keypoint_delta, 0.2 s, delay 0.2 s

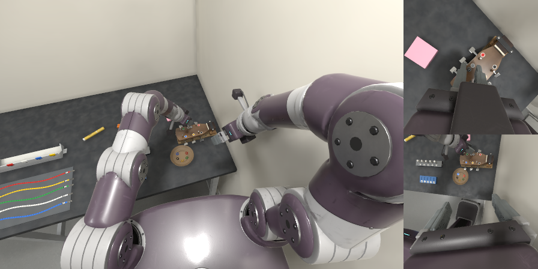R 86 525 338, -29 90 32, 84 8 54, 94. L -74 795 591, 30 88 36, 77 0 -63, 22. Camera 897, 0 84 54, 100 0 0

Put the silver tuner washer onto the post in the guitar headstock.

R500500499500500501500499501 L486429483501500500501500500
